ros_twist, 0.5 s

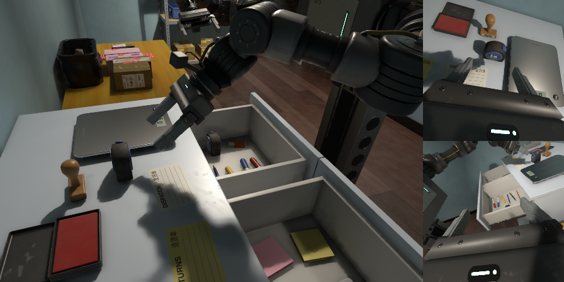R 488 -209 352, 1 96 -27, 99 -4 -13, 110. L 737 282 292, 76 0 -65, 0 -100 -1, 88. Camera 794 767 602, -28 -77 -58, -95 33 2

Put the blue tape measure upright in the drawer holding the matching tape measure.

right_twist: {linear: {x: 0.000, y: 0.000, z: 0.000}, angular: {x: 0.00, y: 0.00, z: 0.00}}
right_gripper: {position: 0.110}
left_twist: {linear: {x: 0.027, y: -0.004, z: -0.020}, angular: {x: 0.00, y: 0.00, z: 0.00}}
left_gripper: {position: 0.088}
